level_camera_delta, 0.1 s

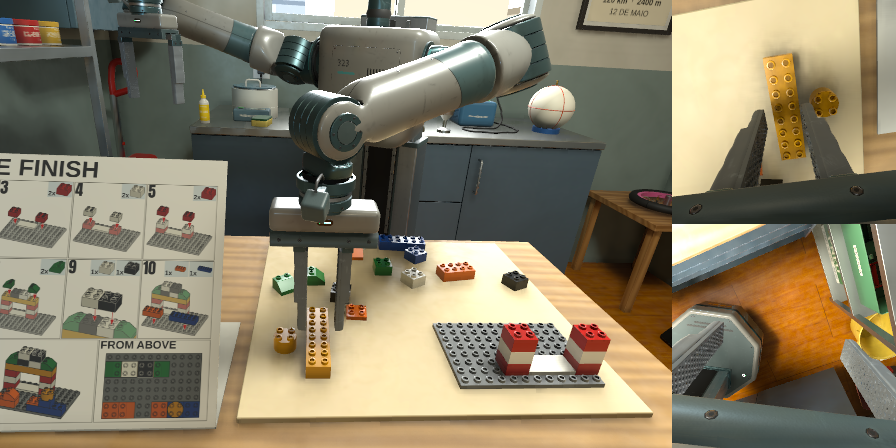R -403 129 992, 0 100 0, -90 0 44, 128. L -3 343 474, 1 100 0, -100 1 -4, 38. Base. Camera 399, 2 39 92, 100 -5 0

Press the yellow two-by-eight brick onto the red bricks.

R500500500500500500500 L497504527500499500503 B500500500
